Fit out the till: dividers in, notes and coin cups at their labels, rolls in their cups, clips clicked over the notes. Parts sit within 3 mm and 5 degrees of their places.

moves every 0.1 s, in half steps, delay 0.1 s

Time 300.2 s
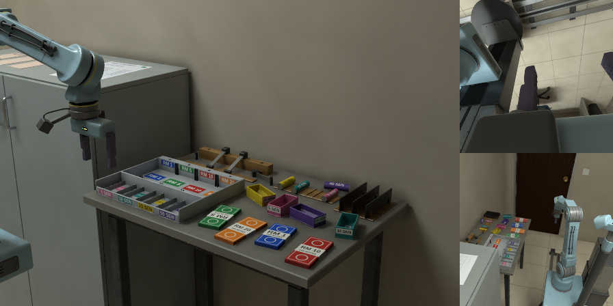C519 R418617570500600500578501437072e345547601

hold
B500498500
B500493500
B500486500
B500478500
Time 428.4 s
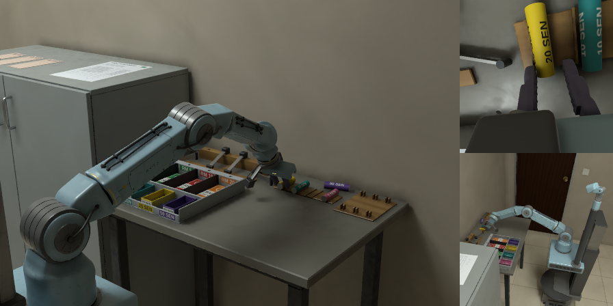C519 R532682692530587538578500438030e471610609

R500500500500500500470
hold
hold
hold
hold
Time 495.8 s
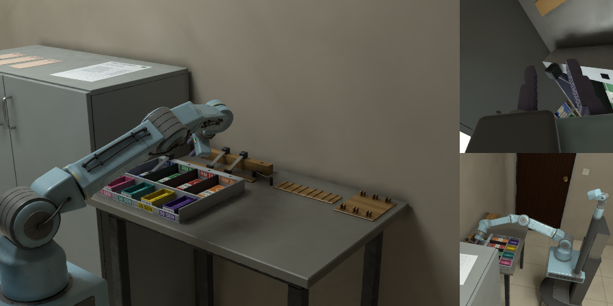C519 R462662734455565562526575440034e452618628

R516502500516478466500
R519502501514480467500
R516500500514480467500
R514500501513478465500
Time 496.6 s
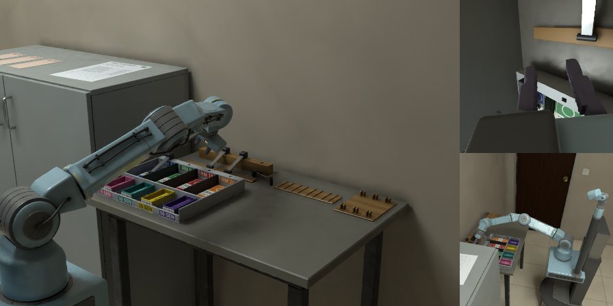C519 R469663735470571564577558472034e453617627

R516500500510478467500
R516500500509478466500
R517500502509478466500
R516500500509478466500
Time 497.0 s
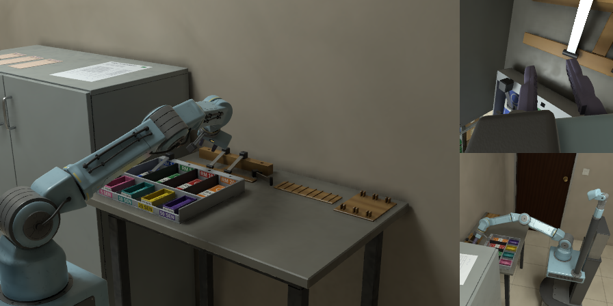C519 R472663735477573564592537490034e454616626

R514502501506476465500
R516500500506476465500
R517500502507478467500
R516500500507478467500
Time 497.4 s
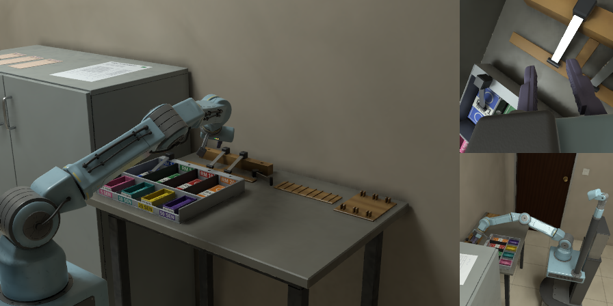C519 R476663735485575565599512509034e454615626

R516500500504476466500
R516500500503476464500
R516500500501476465500
R516498500501478465500
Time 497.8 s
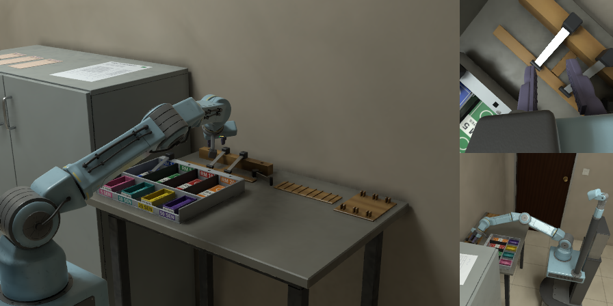C519 R479663735493575565595485527034e453615626

R516500500502478467500
R516502500501476465500
R519502501500476466500
R517500502500476466500
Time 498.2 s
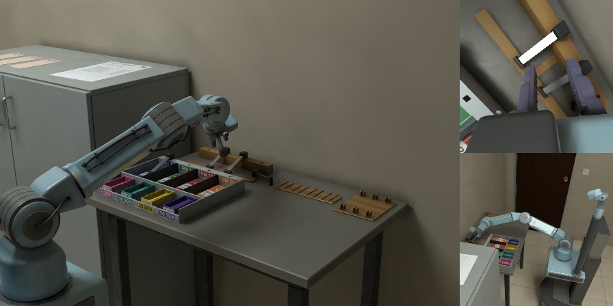C519 R483663735501576565582462543034e453614626

R514500501500476466500
R516500500499476464500
R516500500497476465500
R516500500497476465500
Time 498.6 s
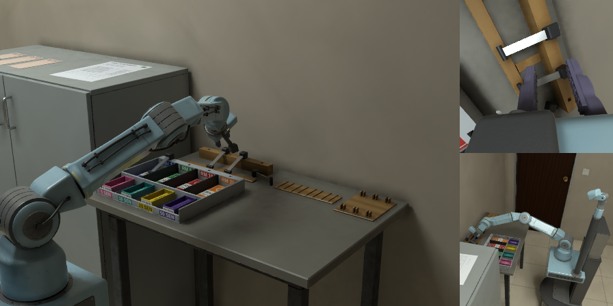C519 R487663735510575566557442558034e453614626

R516498500497478465500
R516500500495478466500
R516500500494478464500
R516500500494476464500
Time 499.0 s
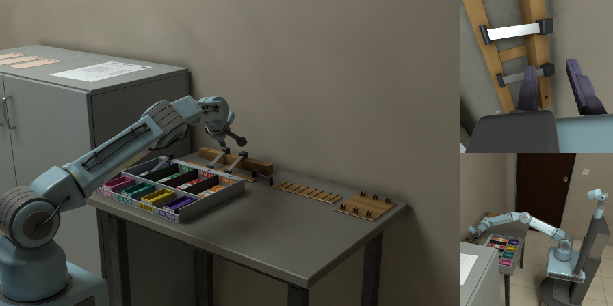C519 R490663735517574566533433567034e453613626

R514498501492476465500
R516500500492478465500
R516500500492478465500
R518500499491478466500
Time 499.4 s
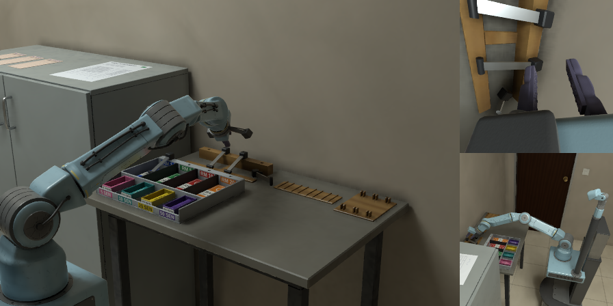C519 R494663735525572565502432574034e452613627

R517500502491478466500
R516500500490478465500
R516500500488480466500
R514500501488480466500
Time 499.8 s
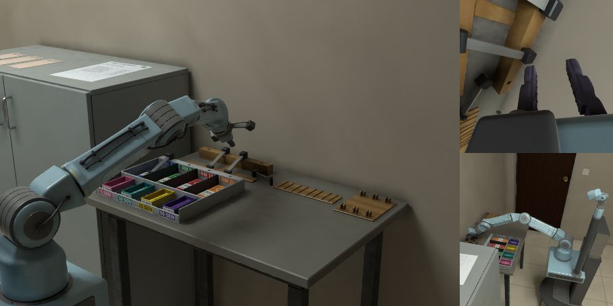C519 R498663735533569564469443576034e451613628

R516502500488478466500
R516500500488478466500
R516500500486480467500
R516500500486480467500
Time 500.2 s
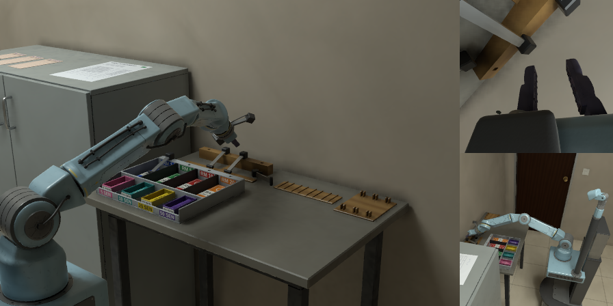C519 R501663736540565564444462574034e450614629

R516502500486482467500
R516504500486482467500e500506504
R513504502485482469500
R513504499488486474500
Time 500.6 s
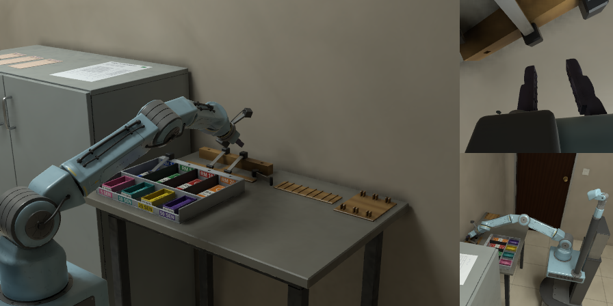C519 R505664735547561563428486568034e450615630

R507506501489490481500
R506506499492494486500
R506506499495496491500
R503504501497496495500
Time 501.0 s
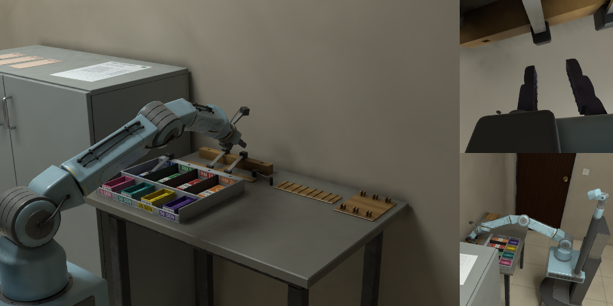C519 R506665735550560563423499564034e449615631

R501504502
hold
hold
hold
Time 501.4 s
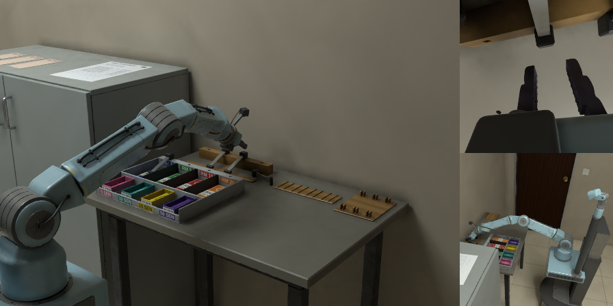C519 R506666736550559563422500563034e449616631

hold
R505512504
R508524510
R508532514
R506530515
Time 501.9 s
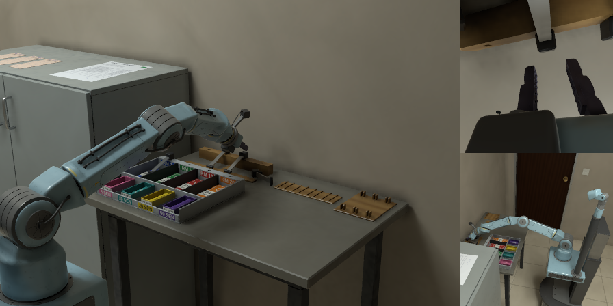C519 R508669737550560563422500563034e449621633

R506528515
R505526513
R504516507
R502508504
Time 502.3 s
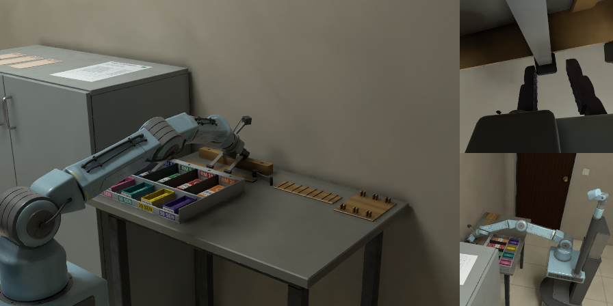C519 R509675740550559563422500563034e448629636

R501502502
hold
hold
hold
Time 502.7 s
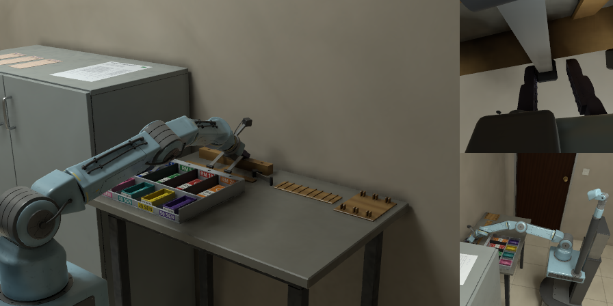C519 R509675740550559563422500563034e448629636

R500500500499500498466
hold
hold
hold
hold
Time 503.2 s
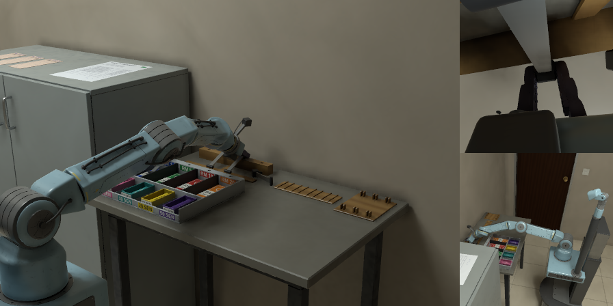C519 R509675740551559563422500563021e448629636

hold
R500494500
R500482500
R499470498
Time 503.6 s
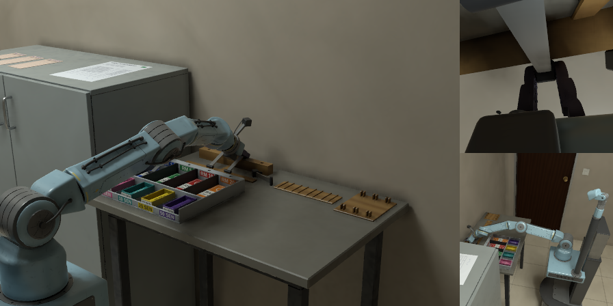C519 R509675740551559562422500563021e448629636

R498462496
R492458490
R484458479
R476466468
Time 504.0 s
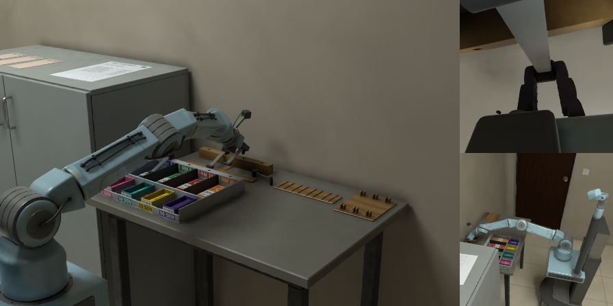C519 R507665738551559563422500563021e448619633

R471478459
R469488460
R470490462e486436474
R471494464
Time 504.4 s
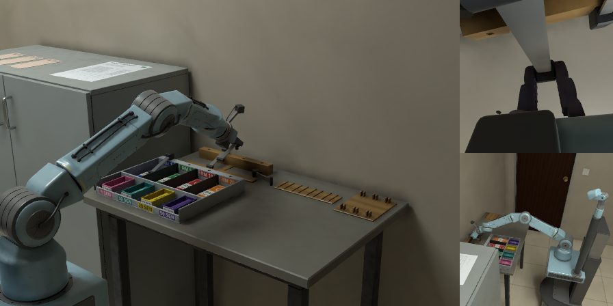C519 R501662731551559563422501563021e445602627

R473496463
R472498465
R475500466501500502500
R475500466
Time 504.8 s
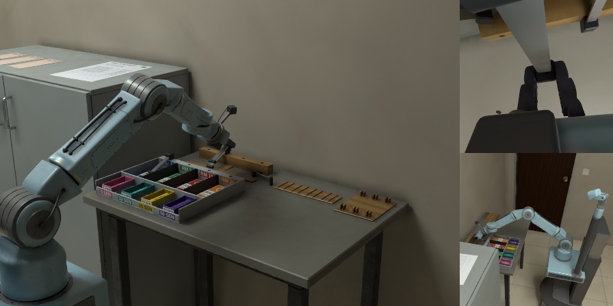C519 R494661722551559563422500563021e440592623

R476502465
R474502464
R471502459
R467502456
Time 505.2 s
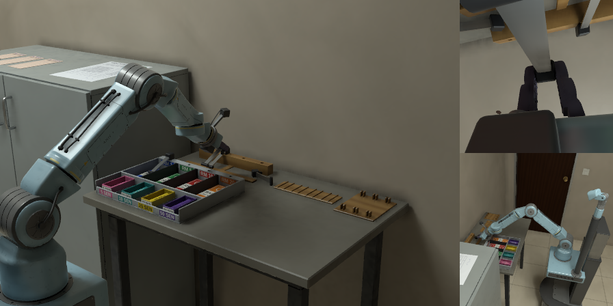C519 R489661715550559563422500563020e440585617

R467504456
R470508462
R475508471
R483510482
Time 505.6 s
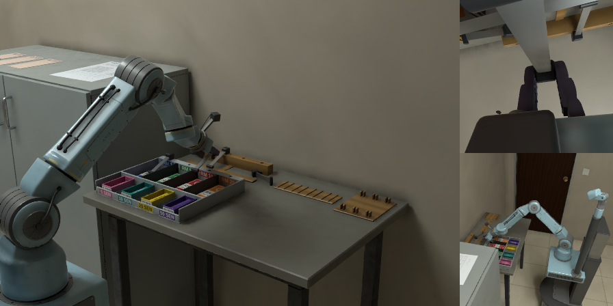C519 R482662705550559563422500563020e442581611

R494508489
R498506496
hold
hold
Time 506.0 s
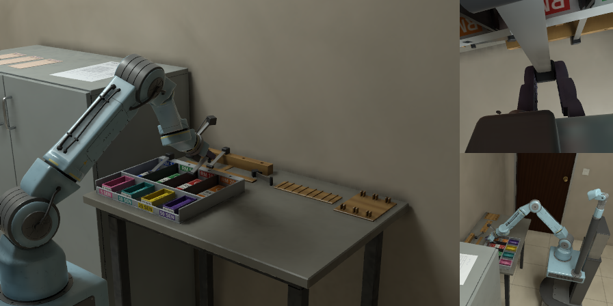C519 R481664704550559563422500563020e442581610

hold
R501508502
R501518502
R500524500
R500524500
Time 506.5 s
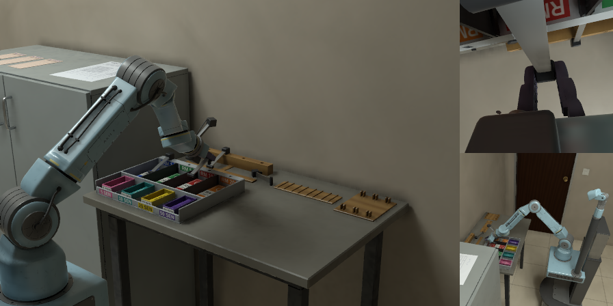C519 R481666704550559563422500563020e444583611

R500520500
R500518500
R500518500
R500520500
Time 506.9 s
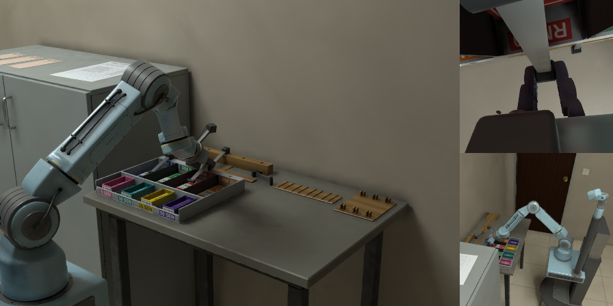C519 R481671704550559563422500563021e446586612

R500526500
R500528500
R500538500
R500546500
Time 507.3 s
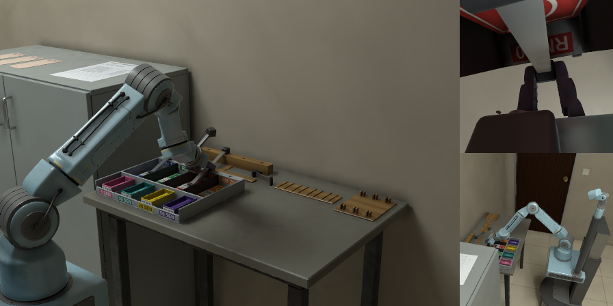C519 R481673704551557564422499563021e447588613

R502550499494498501500
hold
R500540500
R500530500
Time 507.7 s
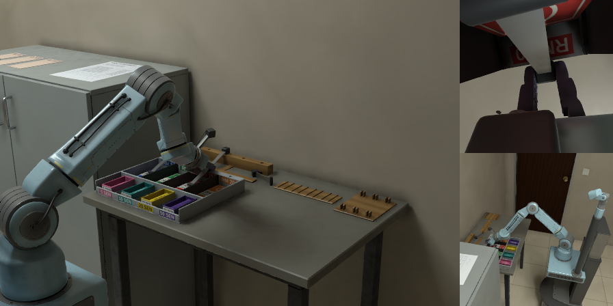C519 R481673704552556564422499563021e448588612

R500518500
R500510500
R500506500
hold
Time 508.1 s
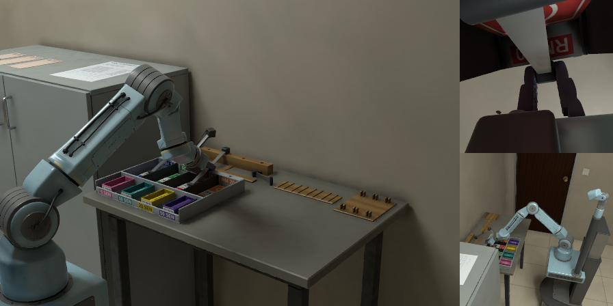C519 R481673704551558563422500563021e447587613

hold
R500502500
R502498499
R502496499
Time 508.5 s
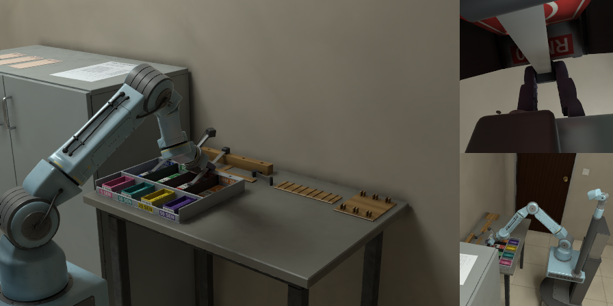C519 R481673704551558563422500563021e446587613

hold
hold
R500496500498500501513
hold
hold
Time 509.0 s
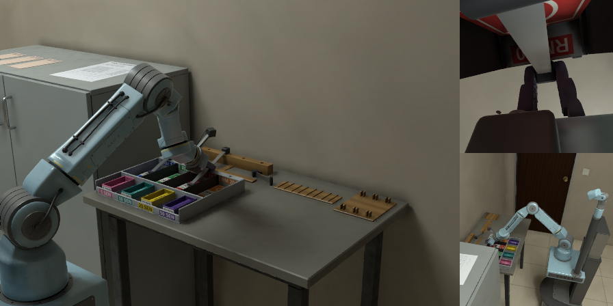C519 R481672704551558563422501563024e446586613

hold
R500502500
hold
R499494498
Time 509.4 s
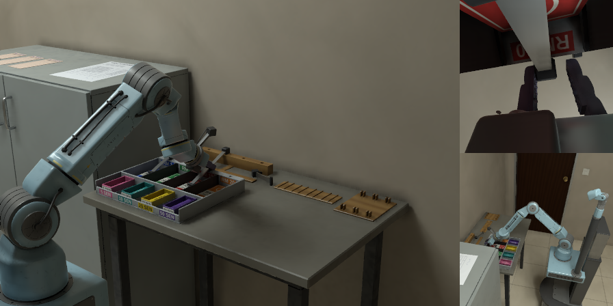C519 R481672704551559562422501563034e446586613

R497482495
R495470491
R495464491
R499468503
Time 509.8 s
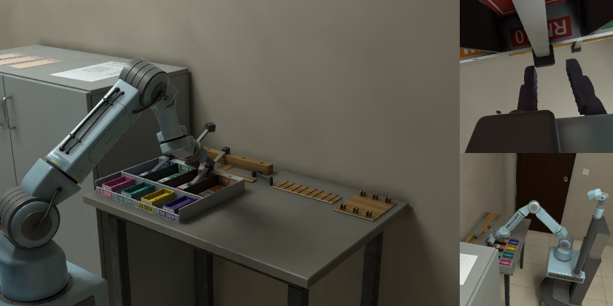C519 R480667703551559562422501563034e443582611

R505478525
R512488551502500499500e495518528
R517492573504500498500
R521496584504500498500
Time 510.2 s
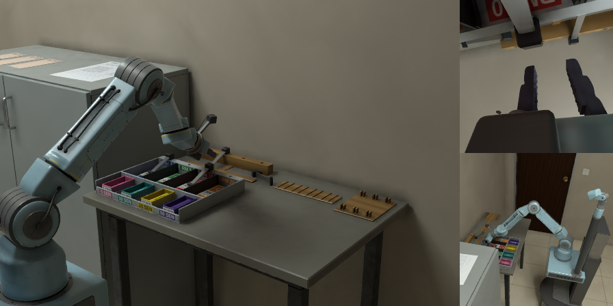C519 R483663715551558563422500563034e441585616

R519496590504500498500
R518498583504500498500
R516500575503500496500
R515500565503500496500
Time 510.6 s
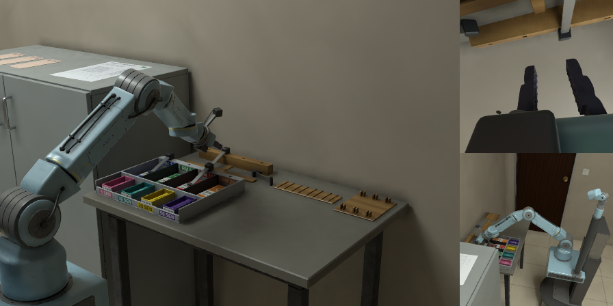C519 R487663732552556564422500563034e436595630

R514502559504500498500
R513502552504500498500
R511504549
R511506542
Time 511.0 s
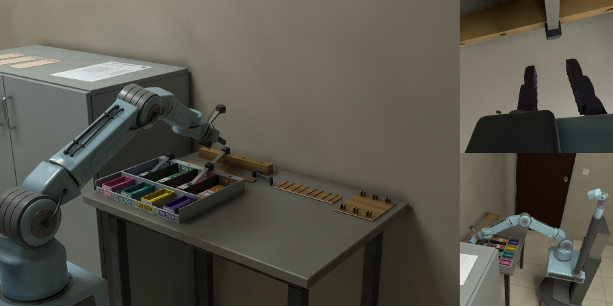C519 R490664743553554565422500563034e437607637

R511510533502500499500
R506508524
R502506512
R500502504
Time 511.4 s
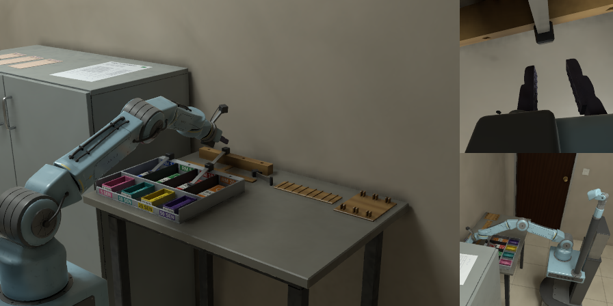C519 R491665748553554565422500563034e437616640

hold
hold
R500502500
hold
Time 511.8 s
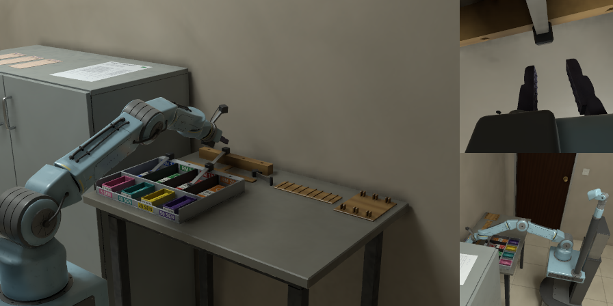C519 R491665748553554566422500563034e437616640

R504508503
R506518506
R508528511500498500500
R510530515
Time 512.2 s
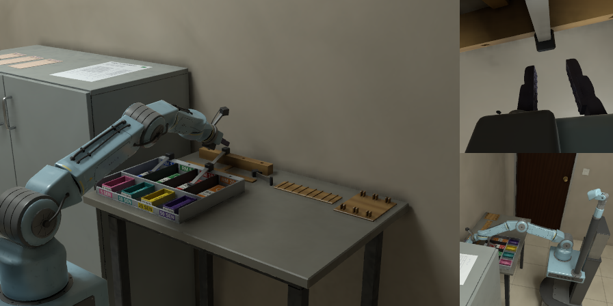C519 R492669749553554566422500563034e438620641

R510532515
R506528515
R502520512
R503512505
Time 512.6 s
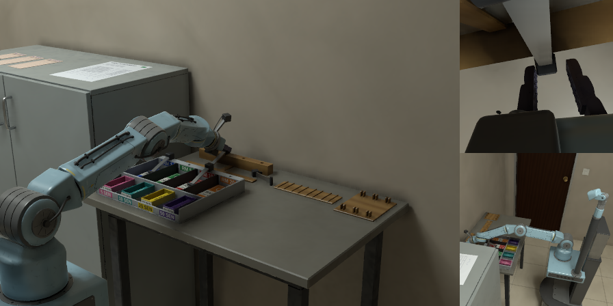C519 R494675752552554566422500562034e437630644

R503504501
hold
hold
hold
R500500500500500500466
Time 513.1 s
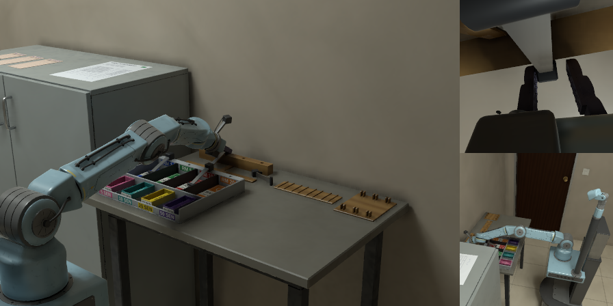C519 R494675752553554566422500562034e437631644

hold
hold
hold
hold
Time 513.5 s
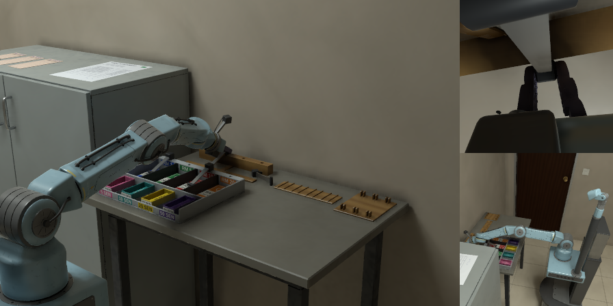C519 R494675752553553566422500562021e437631644

hold
R500498500
R500490500
R500478500
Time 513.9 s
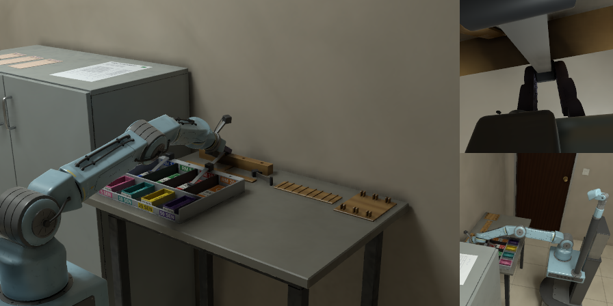C519 R494675752552554566422500562021e437631644

R499466498
R498462496
R489460488
R479464478
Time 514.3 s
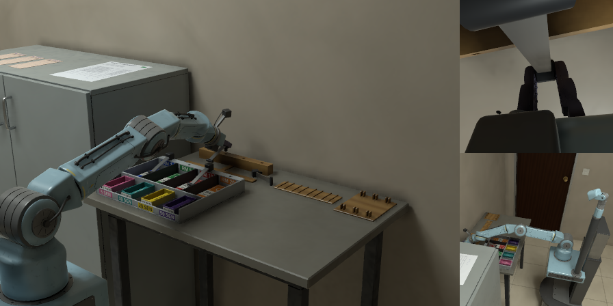C519 R493668752553553566422500562021e437623643

R475470471e498422476
R474482469e492430477
R474490469e485438481
R472490470e482444485
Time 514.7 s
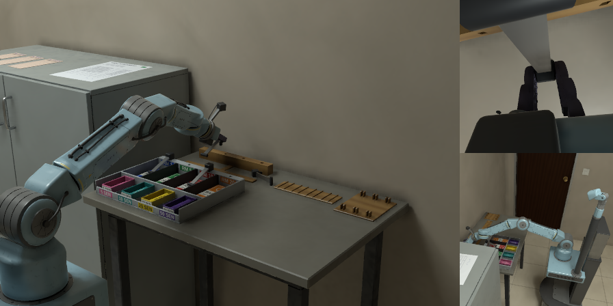C519 R488662745553553566422500562021e435608638

R474494469e482450485
R476496468e482454485
R473498467e484456484
R470498466e488458482
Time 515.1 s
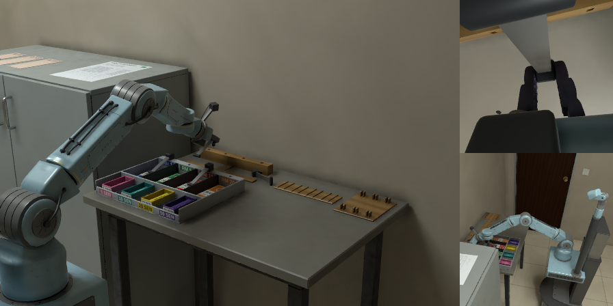C519 R481661738553553566422500562021e431597634

R468500463e492460477
R466500459
R462500452
R455504447
